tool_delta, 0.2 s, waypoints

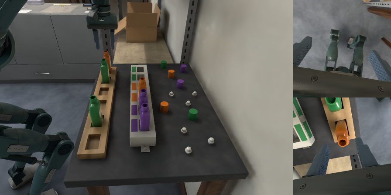R -163 281 718, -1 100 0, -100 -1 -7, 50. L -483 101 987, 0 100 0, 73 0 -69, 110. Base. Camera 420, 2 60 80, 100 -3 0

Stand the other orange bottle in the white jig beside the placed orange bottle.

R500500545501499500500 L500500500 B500500500
